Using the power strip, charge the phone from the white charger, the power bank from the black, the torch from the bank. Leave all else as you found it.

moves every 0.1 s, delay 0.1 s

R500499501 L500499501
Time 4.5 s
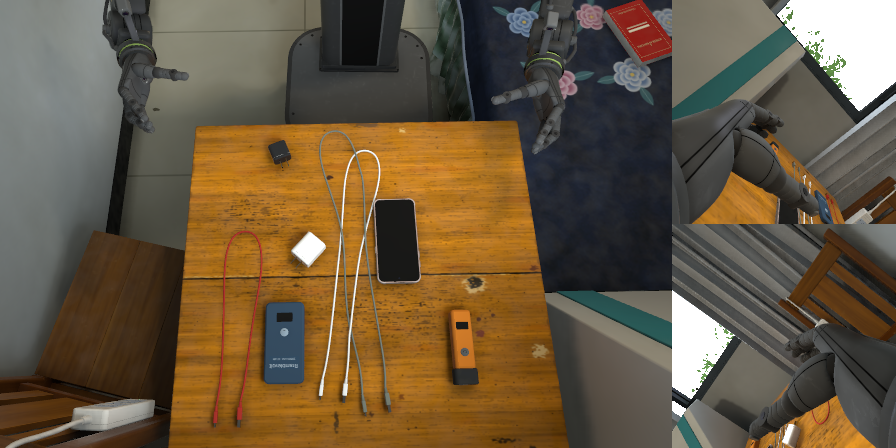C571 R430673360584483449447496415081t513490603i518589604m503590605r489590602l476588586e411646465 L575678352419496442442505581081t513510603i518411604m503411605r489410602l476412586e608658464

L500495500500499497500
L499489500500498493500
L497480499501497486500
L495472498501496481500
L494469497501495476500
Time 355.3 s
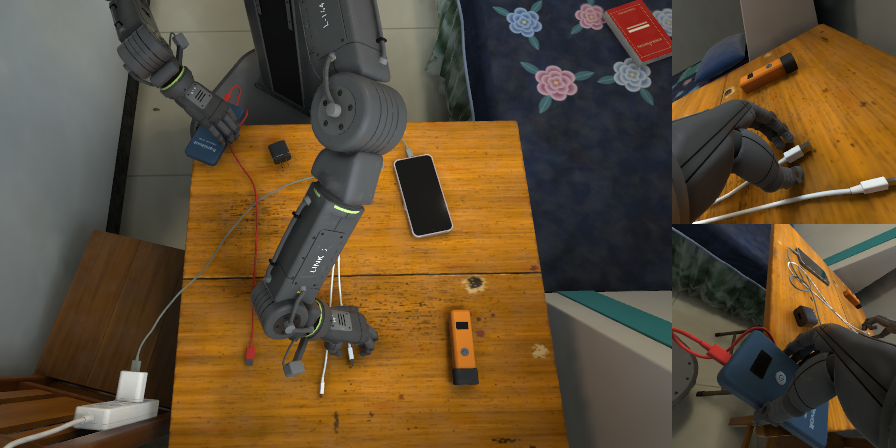C571 R441720375498600495590499457063t514500605i517576606m502575605r490576602l477570592e391697450 L506720265505596473401501484029t513482604i520440605m506440604r492466556l482467550e507635328

hold
Lt500496500i500505500m500503501
Lt500497500i500505500m500504501
Lt500497500i500505500
Lt500497500i500505500m499504500
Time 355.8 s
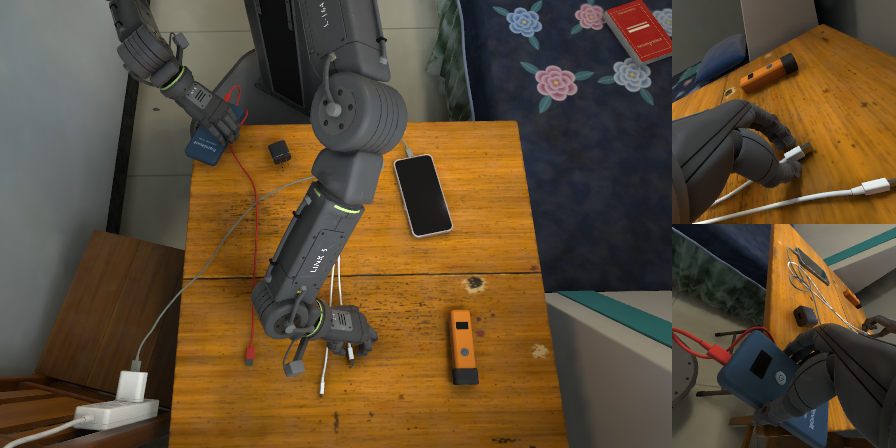C571 R441720375498600495590499457063t514500605i517576606m502575605r490576602l477570592e391697450 L506720265505596473401501484018t513476604i520448605m506442605r492466556l482467550e507635328

Lt500497500i500505500m499505500
Lt500497500i500505500
Lt500497500i500505500
Lt500497501i500506500m500504501
Lt500501500i499501499
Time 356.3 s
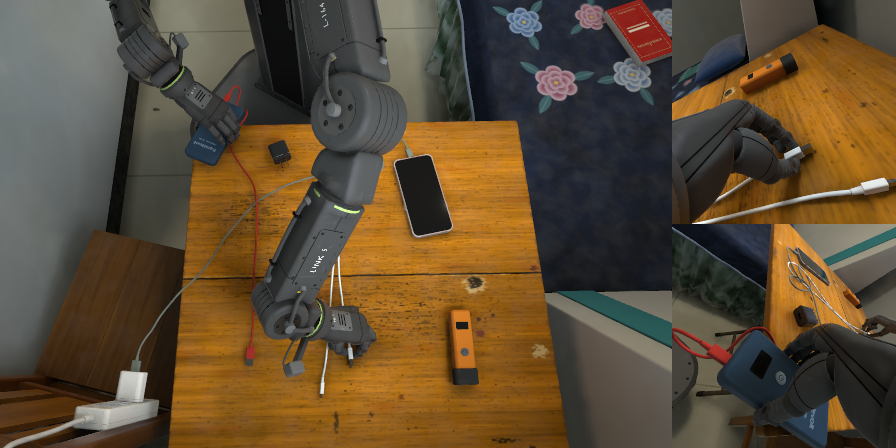C571 R441720375498600495590499457063t514500605i517576606m502575605r490576602l477570592e391697450 L506720265505596473401501484010t513472604i521454606m505445605r492466556l482467550e507635328

Li499500499m500504501
Lm500505500
hold
Lm499505500
Lm499504500
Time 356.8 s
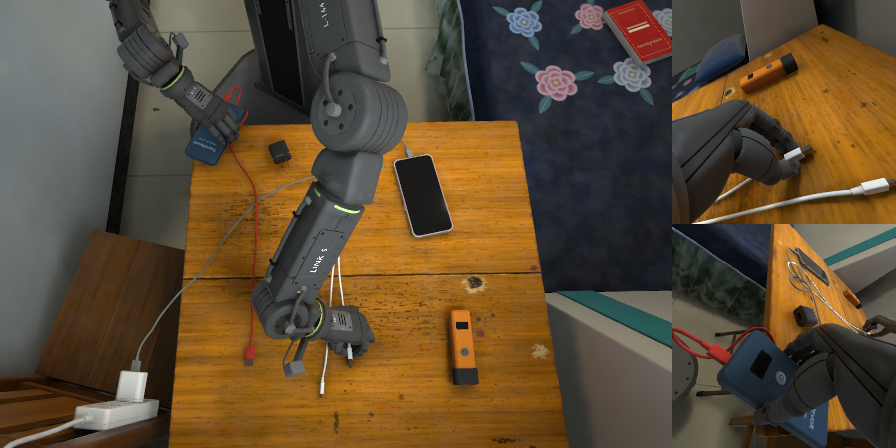C571 R441720375498600495590499457063t514500605i517576606m502575605r490576602l477570592e391697450 L506720265505596473401501484009t513473604i520454605m506450605r492466556l482467550e507635328

Lm500504501
Lm500504501
hold
Lm500504500
Lt501491497i499504498m499503498r500500499l501500499
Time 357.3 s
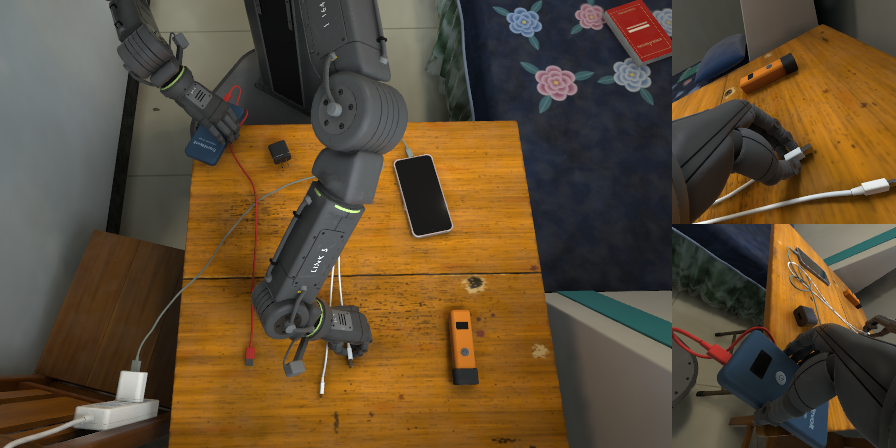C571 R441720375498600495590499457063t514500605i517576606m502575605r490576602l477570592e391697450 L506720265505596473401501484007t513474604i520454605m506454605r492466556l482467550e507635328

Lt503474489i497512494m499510494r500500498l501500498
Rr500494500 Lt505461477i495519490m498516489r500500497
Lt506461475i495520489m498518489l500500498
Lr500500498l500500498
Lr500500498
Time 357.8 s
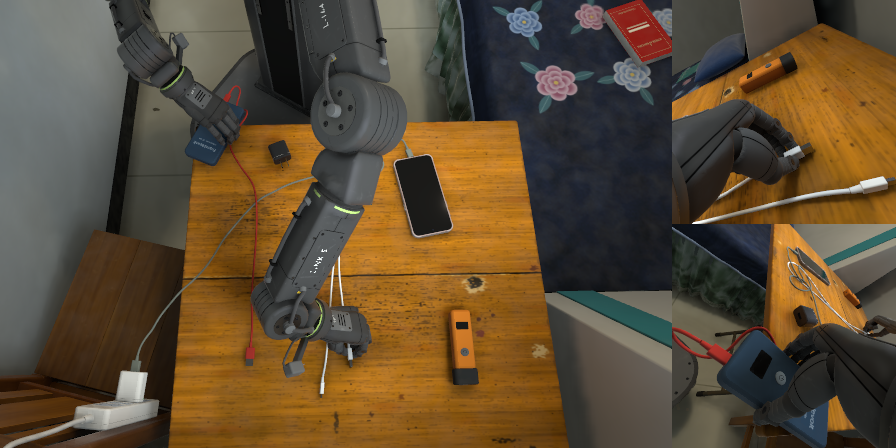C571 R441720375498600495590499457063t514500605i517576606m502575605r489576602l477570592e391697450 L506720264505596473401501484001t513469603i520456605m505456604r492466553l482467548e507635328

Li494521488r500500498l501500498
Lr500500498
hold
Lt505463476r500500498l500500498
L499495504
L499486508500501501500
L497478514500502506500r500499498l500499499
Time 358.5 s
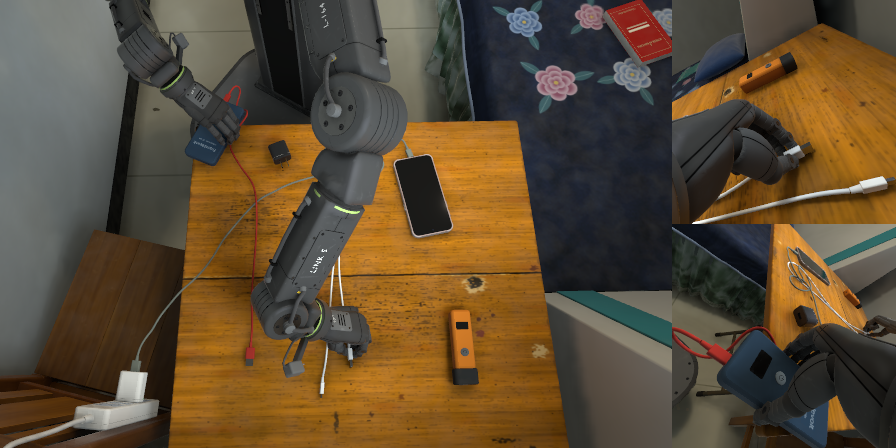C571 R441720375498600495590499457063t514500605i517576606m502575605r489576602l477570592e391697450 L506720265505596473401501484001t513469603i520456605m505456604r492466549l482467544e507635328

L493475523500505514500t505467480i495520489m498517489
L487477530500508522500t506464477i494521488m498519488
L483480534500510527500r499499499l500499499
L480482536500511531500t505463476i495522487m498518488
L478483537500512532500
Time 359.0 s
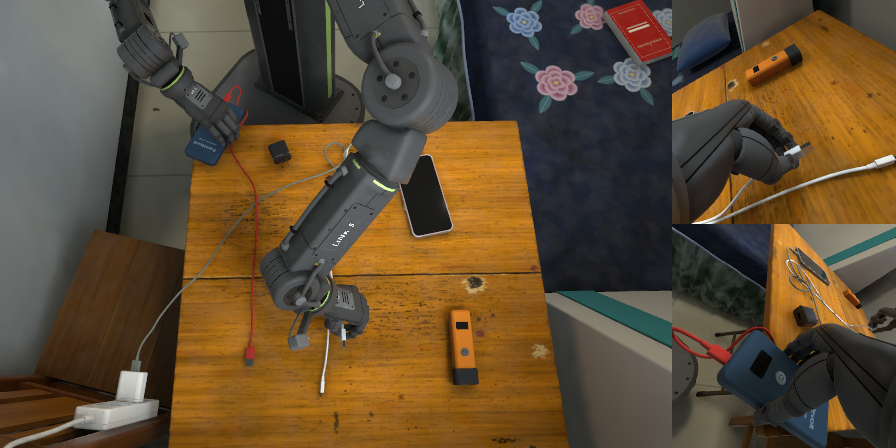C571 R441720375498600495590499457063t514500605i516576606m502575605r489576602l477570592e391697450 L502712273484595473402482491001t513469603i520456605m505456604r492465547l482466543e525626332

L478484537499512533500
L478484536499512534500
L478484536499512534500
L478484536500512534500
L479485535500512532500
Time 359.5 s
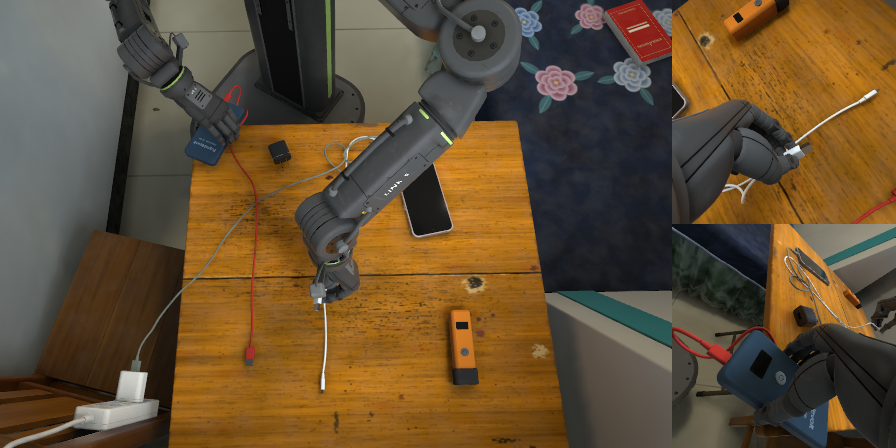C571 R441720375498600495590499457063t514500605i516576606m502575605r489576602l477570592e391697450 L492706287441578479419441506001t513469603i519455605m505456604r491465547l482465543e545624346

L480486532499511530500
L483488527499510526500
L486491522499508521500
L491494516499505515500
hold
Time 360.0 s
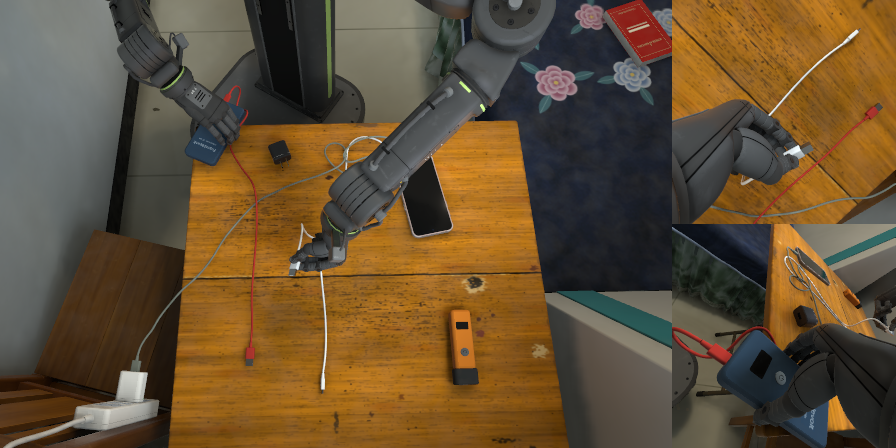C571 R441720375498600495590499457063t514500605i516576606m502575605r489576602l477570592e391697450 L484700300414550489449416516001t513469603i519455605m505456604r491465547l482465543e555625358

Lt504466480i495521488m498517489r500499500
L499498502t502473486i496517491m499513492r500499499
Lt502474487i496516492
Lr500499500
hold
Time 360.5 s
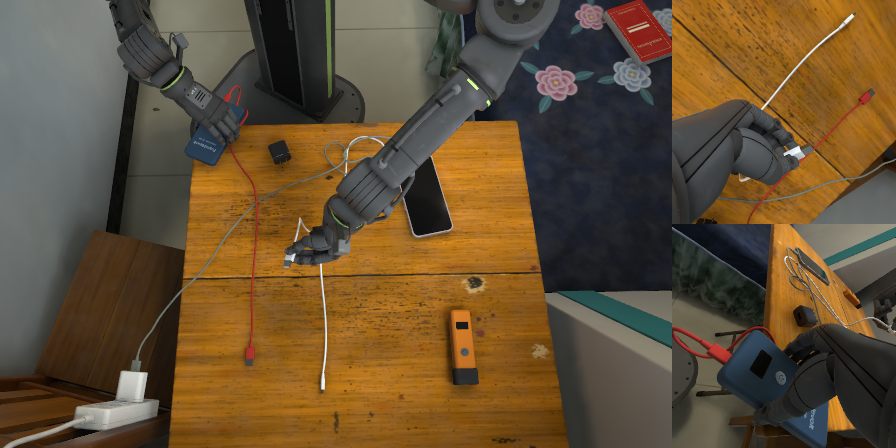C571 R441720375498600495590499457063t514500605i516576606m502575605r489576602l477570592e391697450 L482699302410543491456412517001t512470603i521456605m505456604r491464547l482465543e556625360

R499500500
R499500499 B499500500
R498500498 B497500500
R497500497 B496500500
R496500496 B495500501
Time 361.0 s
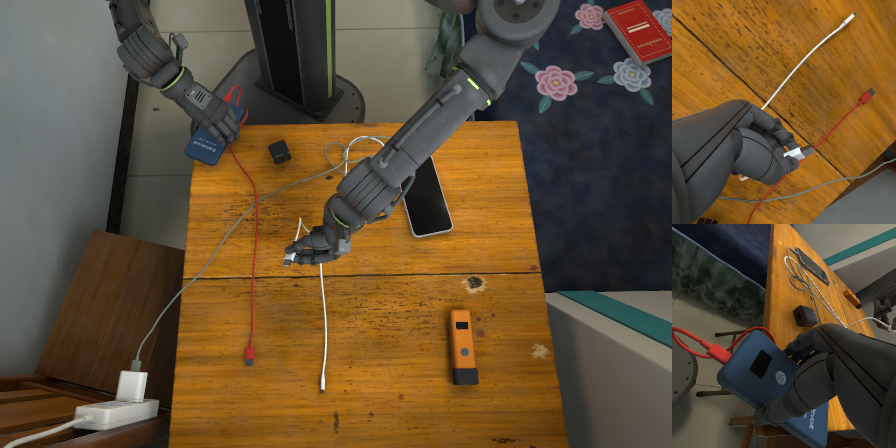C571 R441720375498600495590499457063t514500605i517576606m502575605r489576602l477570592e391697450 L483699302410543491456412517001t512470603i521457604m505456604r492463547l482465543e556625360

R495500495 B493500501
R494500493 B492500500
R494500493 B492500500
R493500491 Lt504472486 B491500501
R492500490 B489500501
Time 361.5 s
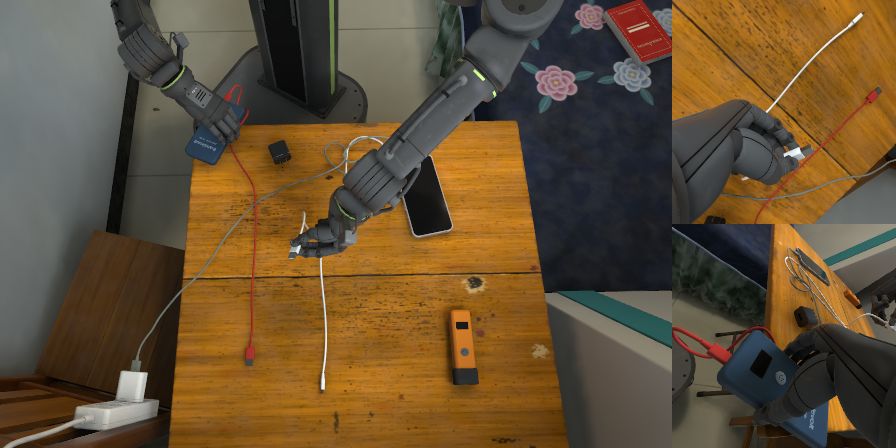C571 R441720375498600495590499457063t514500605i516576606m502575605r489576602l477570592e392696451 L485699305410543491456412517001t512470603i521457604m505456604r492463547l482465543e559625363

R491500489 B488501501
R491500488 B488501501
R490500487500501500500 B487500501
R489500486 B486500501
R488500485 B486500501
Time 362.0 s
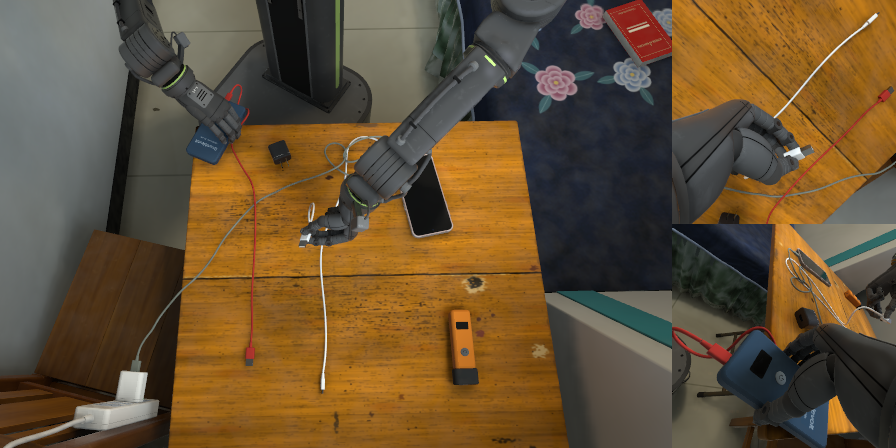C571 R442720376498600495590499457063t514500605i516576606m502575605r489576602l477570592e394695452 L489699310410543491456412517001t512470603i521457604m505456604r492463547l482465543e562625369

R488500485 B486500501
R488500484 B485500501
R487500483 B484501501
R487500483 Lt505472487i495516492 B483501501
R487500482 B483500501
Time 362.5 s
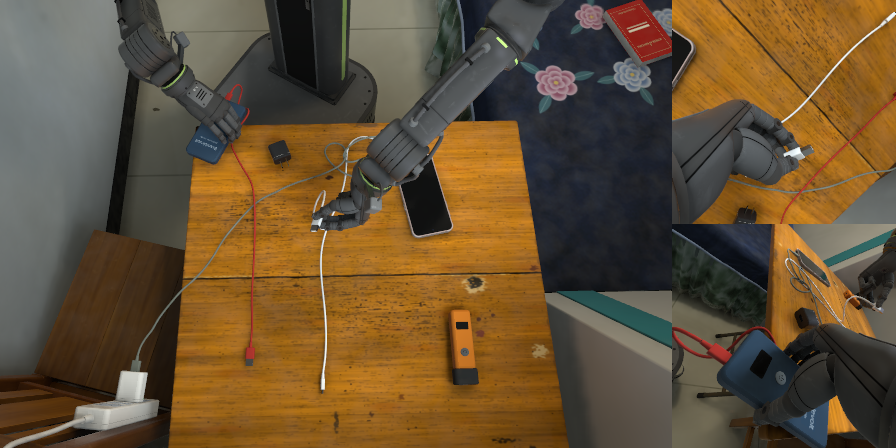C571 R442720376499600495590499457063t514500605i516576606m502575605r489576602l477570592e397694454 L493699317410543490456412517001t512470603i521457604m505456604r492463547l482465543e567625376

R487500482 B483500501
R486500482500501501500 B483500501
R486500482 B483500501
R486500482 B483500501
R486500483e500495486 B483501501
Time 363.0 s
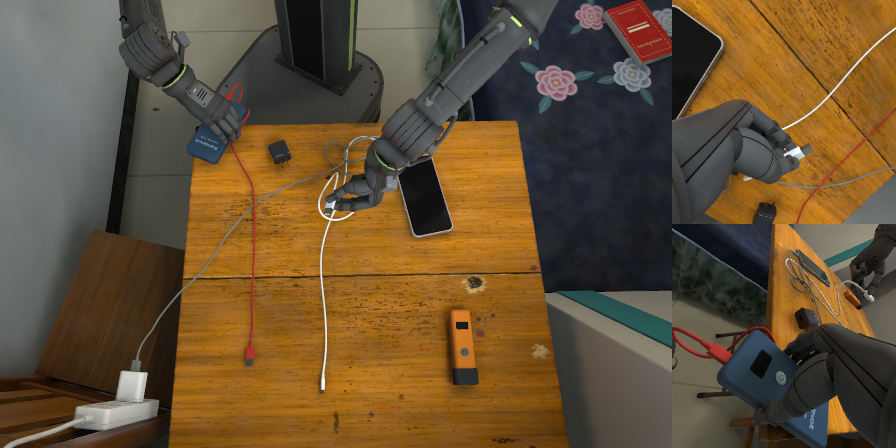C571 R442720376499600495590499457063t514500605i516576606m502575605r489576602l477570592e400692455 L499699325410543490456412517002t513470604i518456605m504456604r492463547l482465543e573625384

R486500483 B484501501
R487500483 B484500501
R487500483 B484500501
R487500484 B485500501
R487500485 B485500501
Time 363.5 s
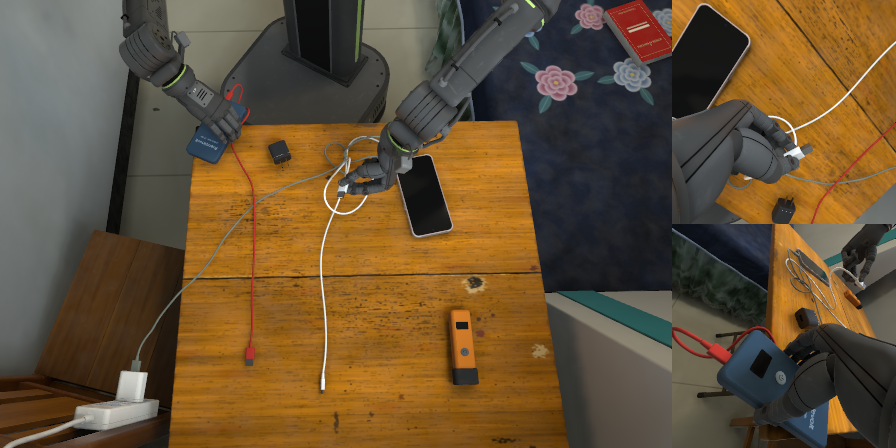C571 R442720376499600495590499457063t514500605i516576606m502575605r489576602l477570592e405689457 L505699333410543490456412517002t513470604i518456605m504456604r492463547l482465543e578625392

R488500485 B486500501
R488500486 B487500501
R489500486 Lt503472486i498517491m500512493 B487500501
R489500487500501500500 B488501501
R490500488 B489501501
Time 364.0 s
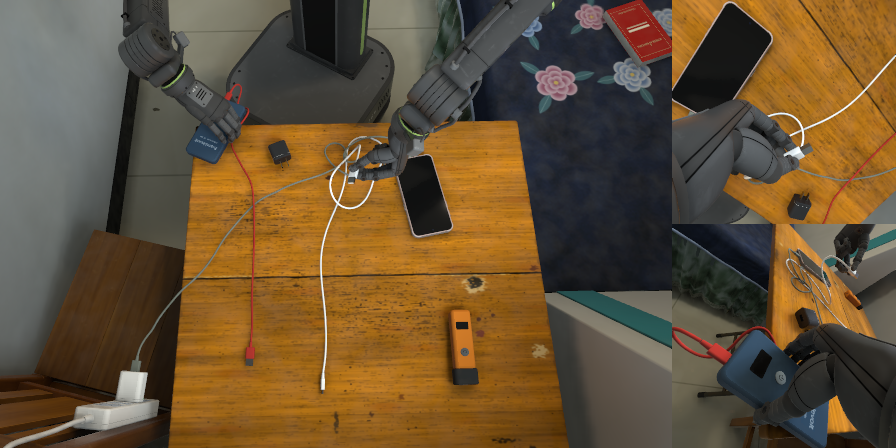C571 R442720376499600495590499457063t514500605i517576606m502575605r489576602l477570592e407686458 L510699340410543489455412517002t513470604i518456605m504456604r492463547l482465543e582625399

R491500489 B490500501
R492500490 B491500501
R493500491 B492500500
R494500492 B493500500
R494500493 B494500501
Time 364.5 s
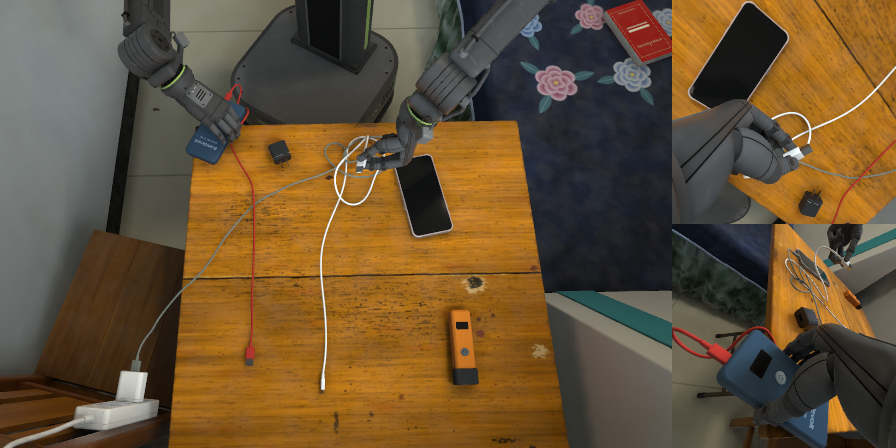C571 R441720376499600495590499457063t514500605i517576606m503575605r489576602l477570592e410684458 L513699344411543489455412516001t512470604i518456605m503456604r492463547l482465543e586625404

R495500495 B495500501
R496500496 B496500500
hold
R498500498
hold
